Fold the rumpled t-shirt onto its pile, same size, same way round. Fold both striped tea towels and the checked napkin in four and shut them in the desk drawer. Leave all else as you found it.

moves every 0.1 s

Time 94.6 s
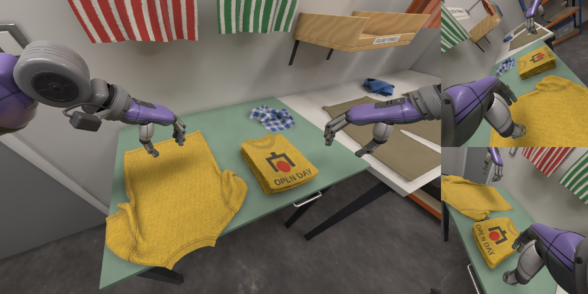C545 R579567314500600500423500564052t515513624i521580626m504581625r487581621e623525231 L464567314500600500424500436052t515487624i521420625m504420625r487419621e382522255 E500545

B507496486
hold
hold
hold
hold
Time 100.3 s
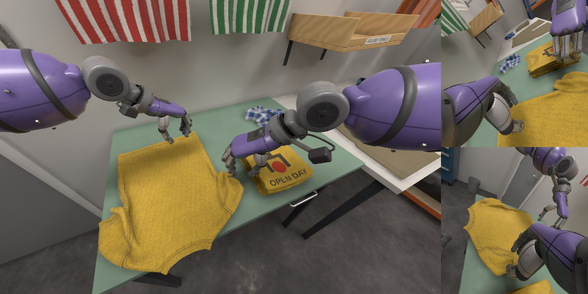C545 R514581303501600500402500520033t516525623i521572625m504575625r487577621e605522271 L466577336500600499425500434037t515479624i521427625m504427625r487426621e391525269 E500545

R496511500 L502518541501498500500t501488498i500507499m500505500
R496511501 L502518541t500501500i500499500m500500501
R497512501 L502518542500498500500i500498500m500499500
R497512501e496500504 L502517542
R497511501e494497505 L502517540501499500500
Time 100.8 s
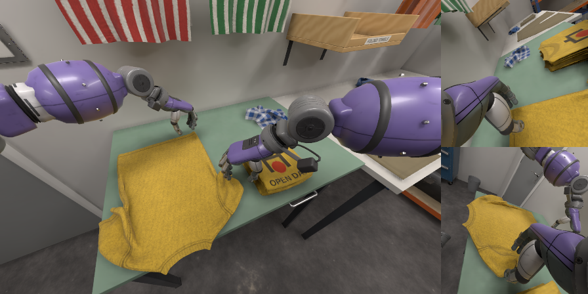C545 R512587304500600500402500520043t515518624i521576625m504576625r487577621e603523273 L467585356500600499427499432036t515479624i521428625m504427625r487426621e404531282 E500545

R497509501e496498503 L501514533501499500500
R498507500 L501510524
L501504513
L500503504
hold
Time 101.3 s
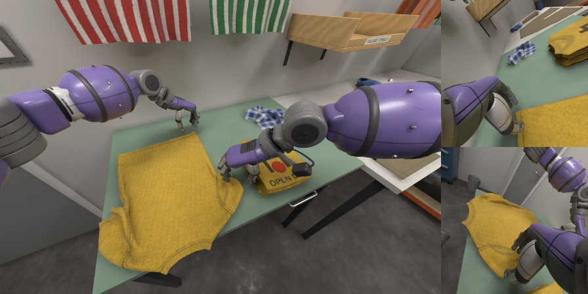C545 R511590304500600500402500520043t515518624i521576625m504576625r487577621e602523274 L467590367500600499427500432037t515479624i521427625m504427625r487426621e413535287 E500545

hold
hold
hold
R511481501
R523463502
R531459501500503501500
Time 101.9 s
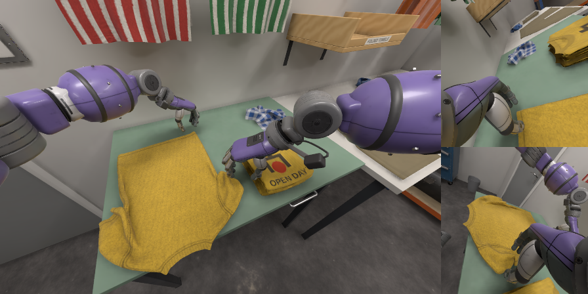C545 R514585304500600500402500520043t515518624i521576625m504576625r487577621e605520270 L467590366500600500427500431037t515479624i521427625m504427625r487426621e413534287 E500545

R535465499500506500500
R537473497499512500500
R540478495499516500500
R543482492500518500500e524509455
R546482490500519499500
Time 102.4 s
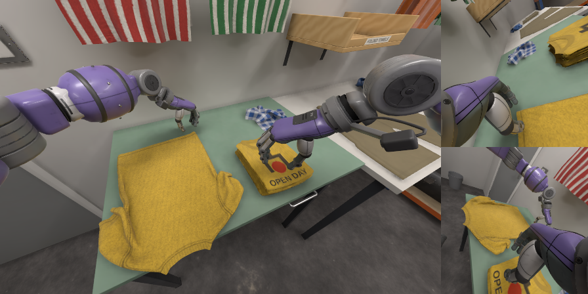C545 R536568302499600500409499541043t515518624i521576625m504576625r487577621e618519249 L467590366500600500427500431037t515479624i521427625m504427625r487426621e413534287 E500545

R546484489499519499500
R545485489500519500500
R544488488500519500500
R543489488500519499500
R539490489499518499500
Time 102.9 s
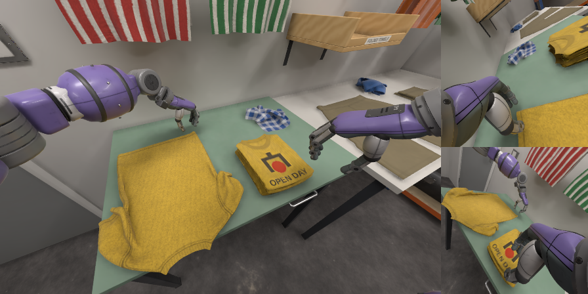C545 R560560296499600501429499571043t515518624i521576625m504576625r487577621e625529225 L467590366500600500427500431037t515479624i521427625m504427625r487426621e413534287 E500545

R534492490499518499500
R528493492500519500500
R521495493500518500500
R512498496499511499500e500502491
Re501496496
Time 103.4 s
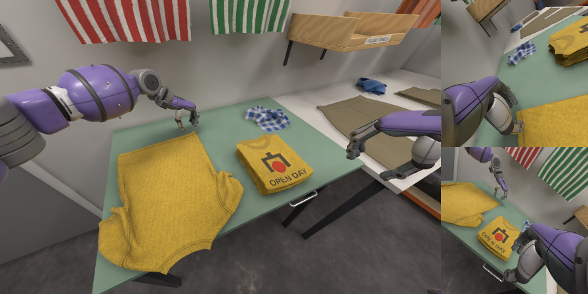C545 R573557292500600500453500588043t515518624i521576625m504576625r487577621e625535214 L467590366500600500427500431037t515479624i521427625m504427625r487426621e413534287 E500545

R497501501500494500500
R491503502500485500500
R485505503500481500500
R480507504500481500500 L500500500
R474509506500481500500
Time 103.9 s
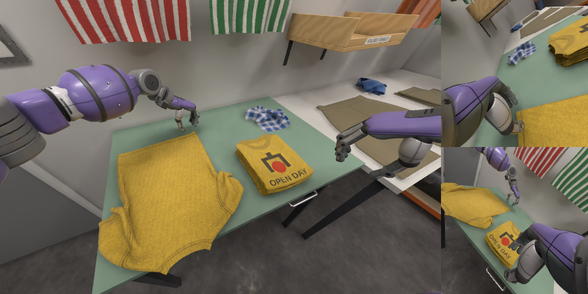C545 R568559293500600500434500575043t515518624i521576625m504576625r487577621e625532218 L467590366500600500427500431037t515479624i521427625m504427625r487426621e413534287 E500545

R470511506500481500500
R464513508500481500500
R459514509500482500500
R455515510500482500500
R452517510500482501500
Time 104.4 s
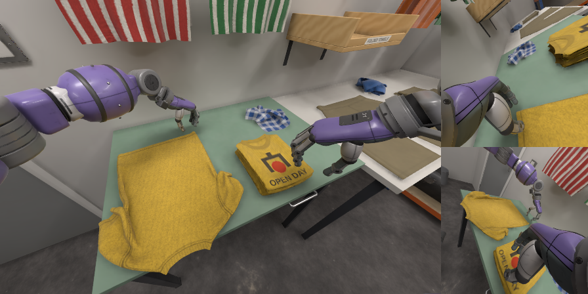C545 R548566297501600500412501548043t515518624i521576625m504576625r487577621e623523237 L467590366500600500427500431037t515479624i521427625m504427625r487426621e413534287 E500545

R451517511500483501500
R451517511501485501500e477490551
R449517511501486500500e471493553
R453516510500487500500
R471510506500492501500
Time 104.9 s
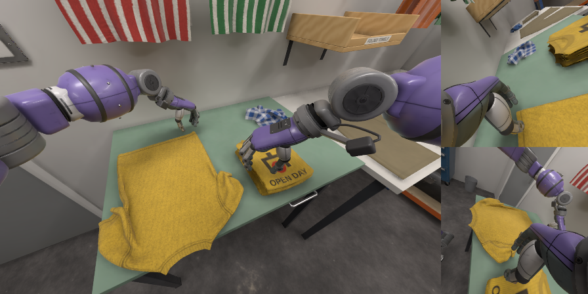C545 R522575303501600500402501522043t515518624i521576625m504576625r487577621e610517264 L467590366500600500427500431037t515479624i521427625m504427625r487426621e413534287 E500545

hold
hold
hold
hold
hold
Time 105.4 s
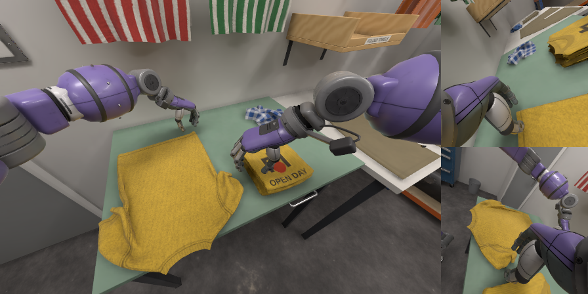C545 R519576303500600500402500520043t515518624i521576625m504576625r487577621e608518266 L467590366500600500427500431037t515479624i521427625m504427625r487426621e413534287 E500545

R507499499500504500500
R516499496500507500500
R526498493500511500500
R533498492500514500500
R535498492500515500500
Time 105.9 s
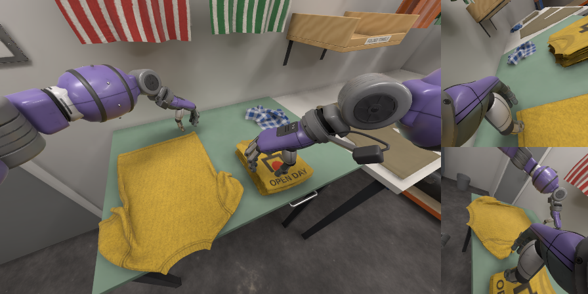C545 R527575301500600500405500531043t515518624i521576625m504576625r487577621e615519256 L467590366500600500427500431037t515479624i521427625m504427625r487426621e413534287 E500545

R536498491500516500500
R536498491500516499500
R536498491500516499500
R536498491499516500500
R536498491499515500500
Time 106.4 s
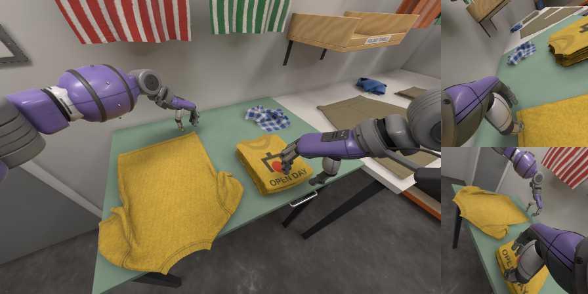C545 R548574296500600500420500560043t515518624i521576625m504576625r487577621e624526233 L467590366500600500427500431037t515479624i521427625m504427625r487426621e413534287 E500545

R536498491500515499500
R535498491500515499500
R528498493500513500500
R520499496500509500500e500507480
R511500498
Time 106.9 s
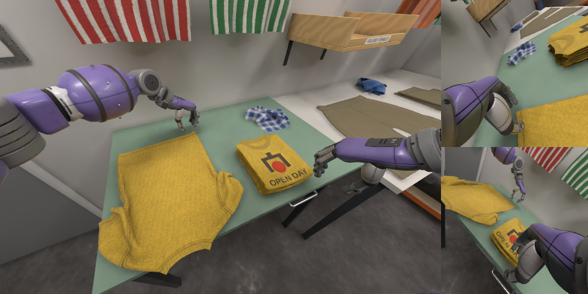C545 R564573292499600500437499577043t515518624i521576625m504576625r487577621e625535216 L467590366500600500427500431037t515479624i521427625m504427625r487426621e413534287 E500545

hold
hold
hold
R500500500500501500500
Re499505500
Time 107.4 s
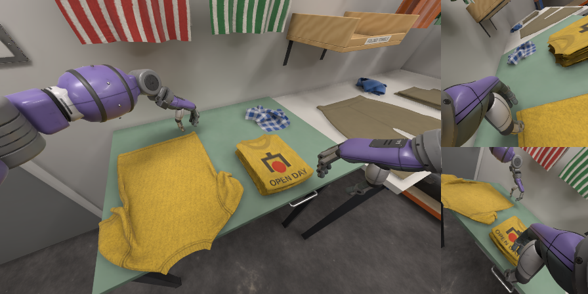C545 R565573292500600500438500578043t515518624i521576625m504576625r487577621e625535215 L467590366500600500427500431037t515479624i521427625m504427625r487426621e413534287 E500545

Re499510501
Re499510502
Re499510502
Re499510502
Re498514503
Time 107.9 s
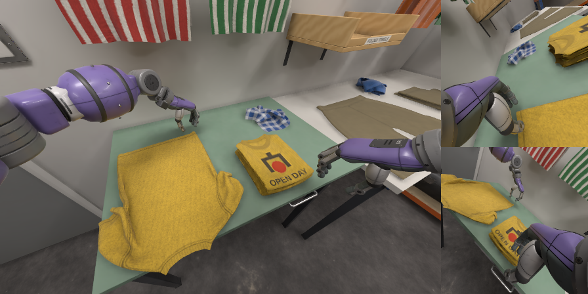C545 R565573292500600500438500578043t515518624i521576625m504576625r487577621e625540215 L467590366500600500427500431037t515479624i521427625m504427625r487426621e413534287 E500545

Re497516504
Re497516504
Re496517505
Re495520506
Re494524506
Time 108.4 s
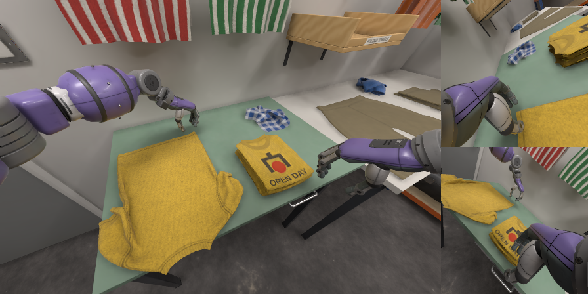C545 R565573292500600500438500578043t515518624i521576625m504576625r487577621e623549218 L467590366500600500427500431037t515479624i521427625m504427625r487426621e413534287 E500545

Re492526508
Re489529511
Re489527511
hold
hold
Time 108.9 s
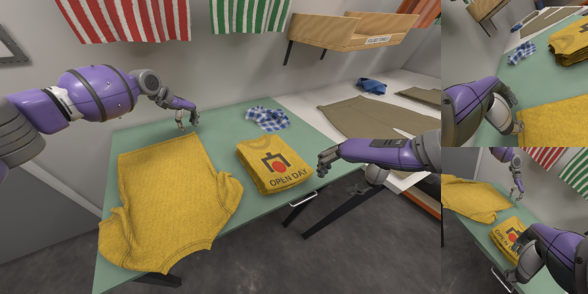C545 R565573292500600500438500578043t515518624i521576625m504576625r487577621e618562222 L467590366500600500427500431037t515479624i521427625m504427625r487426621e413534287 E500545

hold
R483500505500494500500e505486512
R467500509500489500500e508473525
R462500511500487500500e503480534
R462501511500486500500e490504543
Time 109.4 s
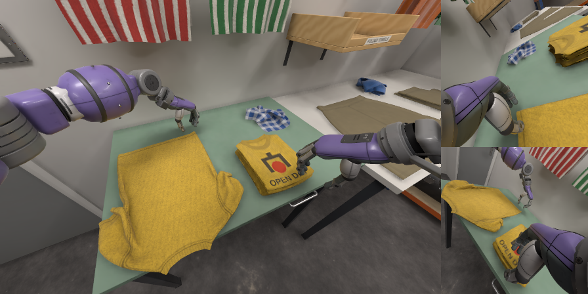C545 R553574295501600500427501568043t515518624i521576625m504576625r487577621e620555231 L467590366500600500427500431037t515479624i521427625m504427625r487426621e413534287 E500545

R460501511500485501500e480521547
R456501511500483501500e473525550
R456502510501482500500e469522547
R456503509501480500500
R459504508500481500500
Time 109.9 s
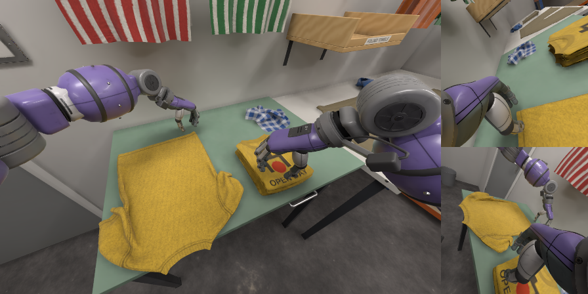C545 R533575300500600500410500544043t515518624i521576625m504576625r487577621e606565256 L467590366500600500427500431037t515479624i521427625m504427625r487426621e413534287 E500545

R461511507500483501500
R463519506500486501500
R468531504500489500500
R473540503501492500500
R483532501
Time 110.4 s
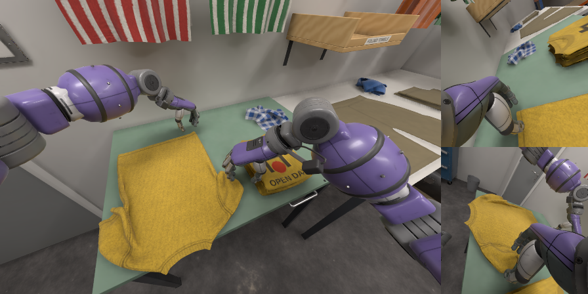C545 R513589303501600500402501520043t515518624i521576625m504576625r487577621e592574265 L467590366500600500427500431037t515479624i521427625m504427625r487426621e413534287 E500545

R494515500500499501500
R500502500
hold
hold
hold
R499502499 L501503502500501500500
